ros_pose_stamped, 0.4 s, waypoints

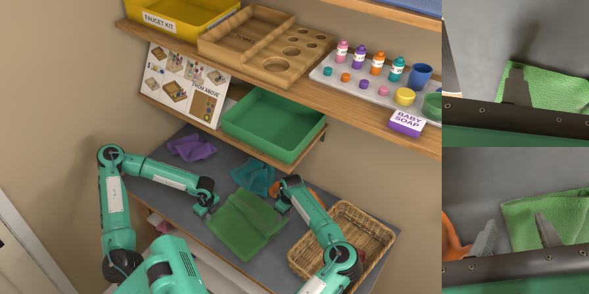R 675 -14 51, 0 6 -100, -99 11 0, 58. L 484 244 23, -1 0 -100, 99 -13 -1, 0. Base. Camera -155 -385 1362, 54 45 -71, 61 -79 -4
right_pose: {position: {x: 0.6755, y: -0.0141, z: 0.0507}, orientation: {x: -0.666, y: 0.745, z: 0.022, w: 0.023}}
right_gripper: {position: 0.0577}
left_pose: {position: {x: 0.4841, y: 0.2443, z: 0.0226}, orientation: {x: -0.751, y: -0.660, z: 0.003, w: 0.001}}
left_gripper: {position: 0.0000}
base: {forward: 0.0000, left: 0.0000, turn_left: 0.000}

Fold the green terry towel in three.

right_pose: {position: {x: 0.6755, y: -0.0140, z: 0.0507}, orientation: {x: -0.666, y: 0.745, z: 0.022, w: 0.023}}
left_pose: {position: {x: 0.4850, y: 0.2440, z: 0.0210}, orientation: {x: -0.751, y: -0.660, z: 0.003, w: -0.006}}
